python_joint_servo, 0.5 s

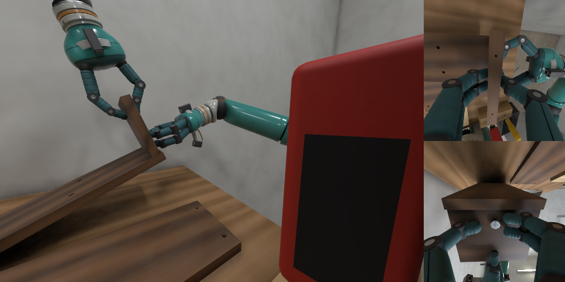R joints 61 54 -17 90 121 -75 -156, 532 -117 159, -5 93 -36, -100 -7 -5, 31, tips 0 -28 129, 12 21 131, -12 21 130. L joints 119 38 -65 80 -76 81 -20, 530 -79 225, 0 -39 -92, 1 -92 39, 9, tips 0 13 144, 12 -14 146, -12 -14 146. Torso joints 395. Base. Camera 174 -52 201, 82 -56 -14, -57 -83 0
right.servo_j([1.065, 0.942, -0.303, 1.569, 2.115, -1.305, -2.714])
right.gripper.move(0.031)
right.move_thumb(0.000, -0.028, 0.129)
right.move_index(0.012, 0.021, 0.131)
right.move_middle(-0.012, 0.021, 0.130)
left.servo_j([2.075, 0.664, -1.127, 1.398, -1.333, 1.422, -0.345])
left.gripper.move(0.009)
left.move_thumb(0.000, 0.013, 0.144)
left.move_index(0.012, -0.014, 0.146)
left.move_middle(-0.012, -0.014, 0.146)
torso.move(0.395)
base.move(0.000, 0.000, 0.000)

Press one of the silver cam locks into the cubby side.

right.servo_j([1.046, 0.974, -0.278, 1.589, 2.141, -1.349, -2.710])
right.gripper.move(0.026)
right.move_thumb(0.000, -0.022, 0.129)
left.servo_j([2.076, 0.665, -1.125, 1.400, -1.331, 1.421, -0.344])
left.gripper.move(0.000)
left.move_thumb(0.000, -0.019, 0.124)
left.move_index(0.012, 0.015, 0.131)
left.move_middle(-0.012, 0.014, 0.131)
